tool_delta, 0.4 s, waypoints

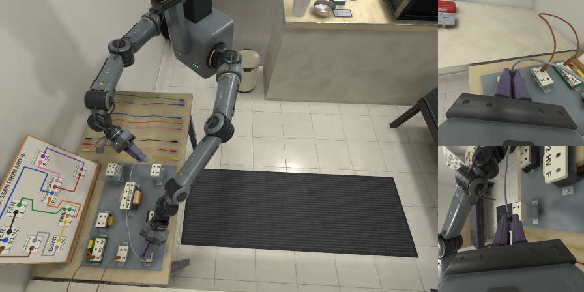R -331 817 345, 64 59 -49, -72 69 -10, 10. L -294 922 -17, -42 43 -80, -88 -1 47, 10. Base. Camera 986, -1 90 44, 100 1 0

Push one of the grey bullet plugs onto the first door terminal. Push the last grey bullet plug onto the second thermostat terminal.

R498500500500500500490 L479500504500497501490 B500500500
